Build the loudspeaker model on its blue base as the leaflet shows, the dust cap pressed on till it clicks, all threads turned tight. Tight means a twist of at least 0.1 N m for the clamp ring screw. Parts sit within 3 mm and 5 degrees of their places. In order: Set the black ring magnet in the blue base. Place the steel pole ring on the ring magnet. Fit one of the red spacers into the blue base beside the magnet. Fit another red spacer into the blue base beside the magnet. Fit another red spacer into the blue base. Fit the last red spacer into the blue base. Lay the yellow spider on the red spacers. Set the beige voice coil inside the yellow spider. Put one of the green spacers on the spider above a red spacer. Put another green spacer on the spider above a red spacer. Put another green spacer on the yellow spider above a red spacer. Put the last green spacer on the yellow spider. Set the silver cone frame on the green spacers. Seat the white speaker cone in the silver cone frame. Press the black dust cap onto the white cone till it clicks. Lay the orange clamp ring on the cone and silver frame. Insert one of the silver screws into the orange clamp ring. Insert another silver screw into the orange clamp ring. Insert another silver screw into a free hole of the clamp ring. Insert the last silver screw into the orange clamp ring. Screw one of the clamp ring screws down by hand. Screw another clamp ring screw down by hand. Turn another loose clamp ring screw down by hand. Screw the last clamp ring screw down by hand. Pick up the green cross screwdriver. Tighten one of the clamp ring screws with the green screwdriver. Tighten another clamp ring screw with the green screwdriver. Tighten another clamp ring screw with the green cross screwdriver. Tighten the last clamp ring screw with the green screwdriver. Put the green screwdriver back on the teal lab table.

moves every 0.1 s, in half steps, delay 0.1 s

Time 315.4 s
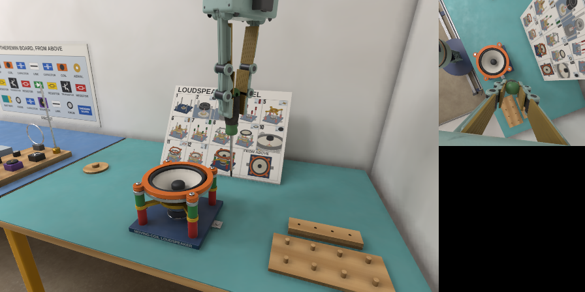C521 R507520374496600504564500576031e422380313

R419490536501422506500
R421502534500420508500
R421500536500420508500
R421500536501422506500
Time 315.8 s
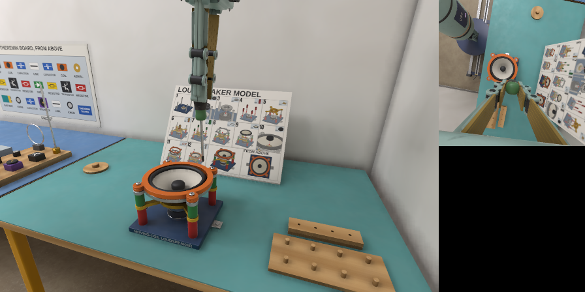C521 R492517380493600500519501598031e416379315

R422500532503424507500
R435502527503436507500
R448504522502450509500
R468510514501470506500
